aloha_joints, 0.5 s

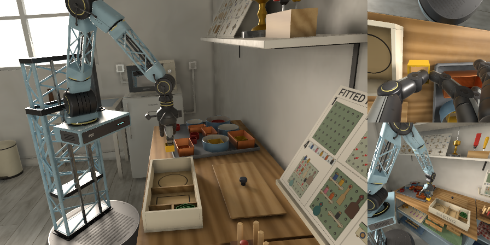R joints 22 23 36 128 -14 37 -105, 527 107 127, -6 8 -99, -63 77 10, 0, tips 0 -12 175, 30 95 176, 0 9 177, -30 103 173. Torso joints 429. Camera 1256 -890 604, -52 80 -30, 85 52 -6
[0.376, 0.401, 0.633, 2.231, -0.239, 0.642, -1.833, 0.00, 0.000, -0.012, 0.175, 0.030, 0.095, 0.176, 0.000, 0.009, 0.177, -0.030, 0.103, 0.173, 0.429]

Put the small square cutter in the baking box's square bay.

[0.488, 0.439, 0.559, 2.129, -0.252, 0.699, -1.996, 0.00, 0.000, -0.002, 0.171, 0.030, 0.096, 0.176, 0.000, -0.007, 0.170, -0.030, 0.109, 0.170, 0.429]
